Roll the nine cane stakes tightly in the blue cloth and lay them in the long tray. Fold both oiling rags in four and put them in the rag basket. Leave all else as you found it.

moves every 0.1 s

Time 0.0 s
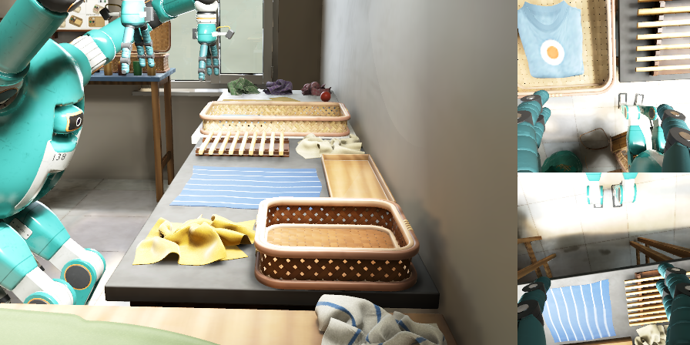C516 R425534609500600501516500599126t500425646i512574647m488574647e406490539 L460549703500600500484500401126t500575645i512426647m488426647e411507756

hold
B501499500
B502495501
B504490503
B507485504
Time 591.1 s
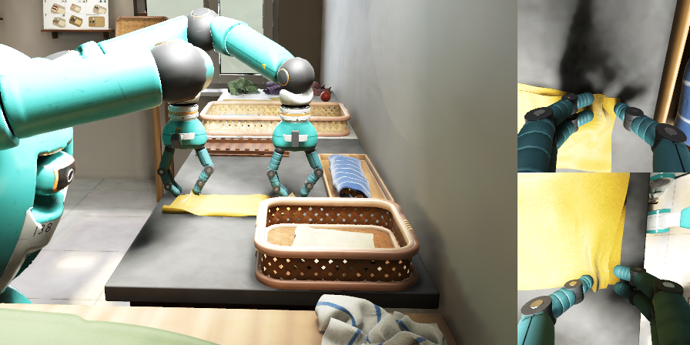C516 R460591545500600501400500505024t500479645i512520646m488520647e467522471 L516590541500600500600500495024t500521645i512480647m488480646e468512594

hold
R500498500 L500498500
R500496500t500499500i500501500m500501500 L500495500t500501500i500499500m500499500
R499492500 L500492500
R499490498t500498500i500503500m500502500 L500490500t500502500i500498500m500497500
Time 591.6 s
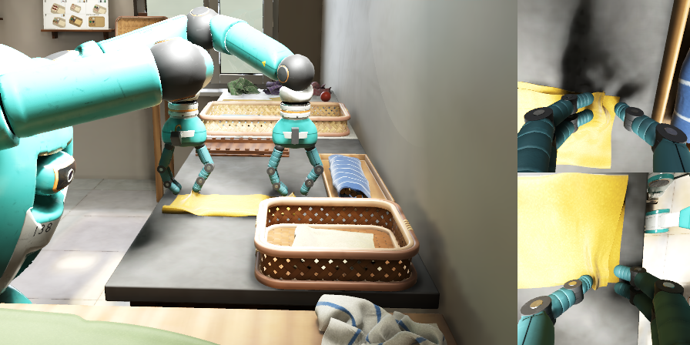C516 R459589545500600501400500505025t500478645i512520646m488520647e466521471 L516588541500600500600500495025t500522645i512480647m488480646e467511594

R500487494i500502500m500502500 L499487501i500498500
R501485490t500497500i500504500m500504500 L497485501t500504500i500496500m500496500
R502483486t500497500m500503500 L496484500t500503500
R503483482t500496500i500504500m500504500e502488483 L494484501t500504500i500496500m500496500
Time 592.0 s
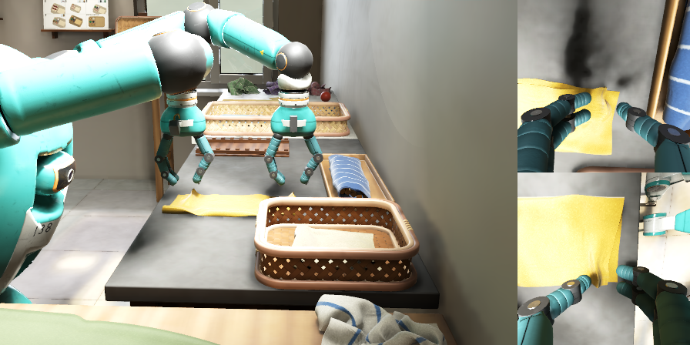C516 R460583541500600501400500505031t500475645i512524647m488524647e467518466 L515582541500600500600500495031t500525645i512476647m488476647e466509595

R507486477e503489477 L490486502
R512489473t500496500i500504500m500504500e504493474 L486488502t500504500i500496500m500496500
R514491470e504495470 L482491502
R517493470t500496500i500503500m500504500 L480493502t500503500i500496500m500497500
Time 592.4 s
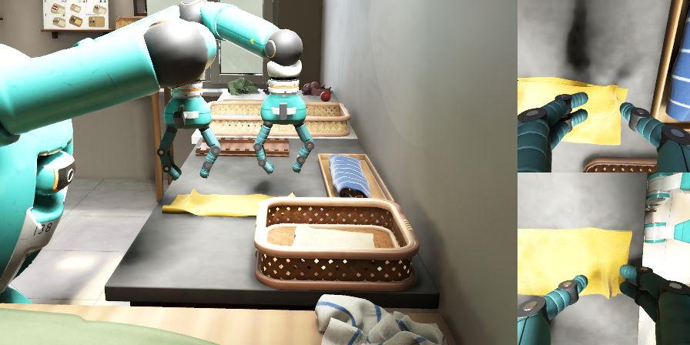C516 R464577530500600501400500505039t500471645i512528647m488528647e468514455 L509577542500600500600500495039t500529645i512472647m488472647e462505598

R521495474i500502500 L477495501t500502500
R525497480t500497500i500503500m500503500 L474497501t500503500i500497500m500497500e490494510
R529498486 L472498501500500501500e489493510
R530499491499500501500t500498500i500502500m500502500 L472499500t500502500i500498500m500498500e490495510
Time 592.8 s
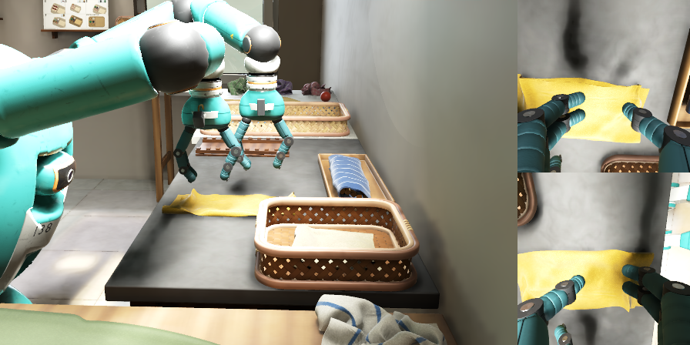C516 R473576521500600501400500505045t500468645i512530647m488530647e469515445 L500575543500600500600500495044t500531645i512470647m488470647e458503604

R524500494 L479500500e493497507
R516500496i500501500 L486501501t500501500m500499500
R508500498 L493500500
hold
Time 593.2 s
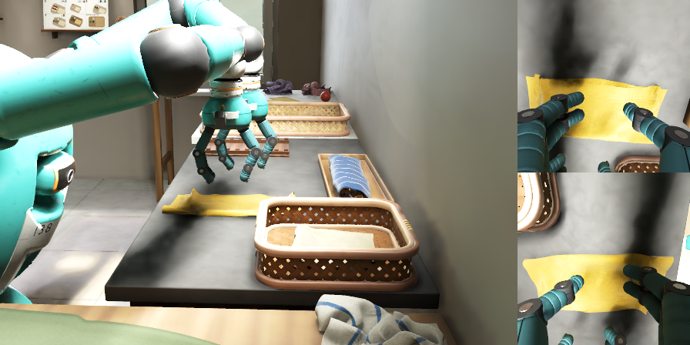C516 R482576518499600500400499505047t500467645i512531647m488532647e469516445 L491575543500600500600500495047t500533645i512468647m488469647e455502606

L500500500
hold
R500501500 L500501500
R501504500500501500500 L498504500500501501500
R502509501 L496508500
